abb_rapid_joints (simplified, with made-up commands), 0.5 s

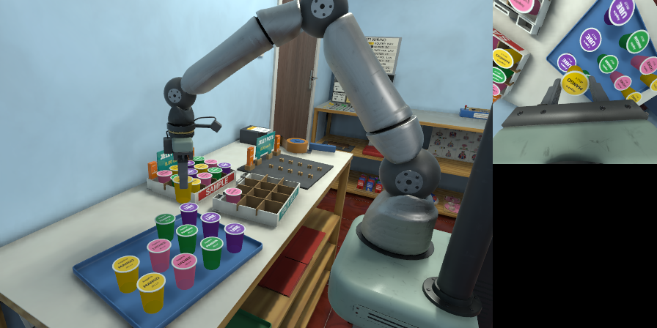R joints -4 30 13 98 -8 53 -24, 556 120 922, 0 0 -100, -69 73 0, 53. Torso joints 468. Base. Camera 49 720 1262, 44 -83 -35, -87 -48 4
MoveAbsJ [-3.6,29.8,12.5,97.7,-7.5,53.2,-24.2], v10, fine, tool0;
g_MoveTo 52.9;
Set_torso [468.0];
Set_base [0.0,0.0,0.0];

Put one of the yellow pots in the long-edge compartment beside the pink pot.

MoveAbsJ [11.8,24.7,11.8,105.9,-6.4,50.2,-44.9], v300, fine, tool0;
g_MoveTo 39.9;
Set_base [0.0,-0.1,0.0];
